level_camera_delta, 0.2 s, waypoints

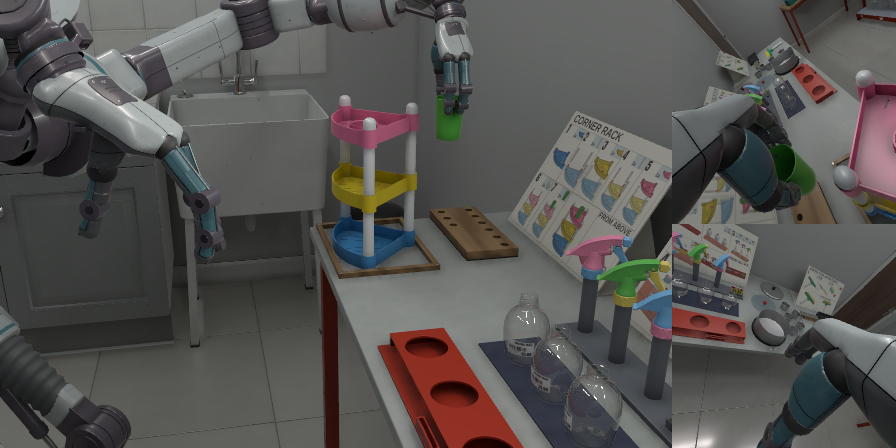R -195 266 694, 0 100 0, 94 0 -34, 119, tips 21 -14 152, 30 130 154, 6 130 155. L 228 295 1490, 1 100 0, -17 0 98, 49, tips 21 -21 153, 33 -90 154, 9 -92 155. Base. Camera 624, 0 35 94, 100 1 0

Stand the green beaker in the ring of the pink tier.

R499501500500500500500t500500500 L447421503501500500486t501489498i499505499m500506499 B500500500
